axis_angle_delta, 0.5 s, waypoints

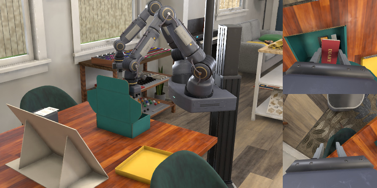R 460 -216 146, 0 0 -100, -6 100 0, 40. L 453 239 129, 0 0 -100, -50 87 0, 54. Base. Camera 680 1841 734, -16 -94 -31, -99 17 0

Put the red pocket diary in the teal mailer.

right position: 0.0 0.0 0.0; rotation: 0.62 0.78 -0.08 0.1
left position: 7.5 -7.3 -2.5; rotation: 0.00 -0.01 1.00 14.4; gripper: 4.8
base: 0.0 0.0 0.0
